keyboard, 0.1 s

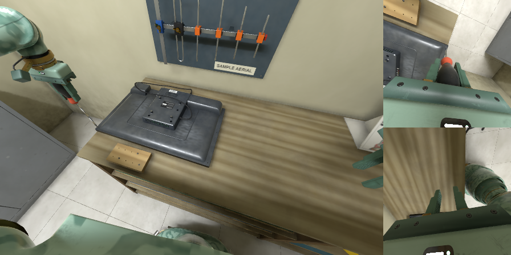R 370 294 100, -1 100 0, -20 -1 -98, 30. L -440 338 397, -3 100 -3, -98 -3 19, 35. Base. Head 11 53. Camera 1262, 0 80 60, 100 0 0

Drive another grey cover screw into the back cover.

L> q13 x35
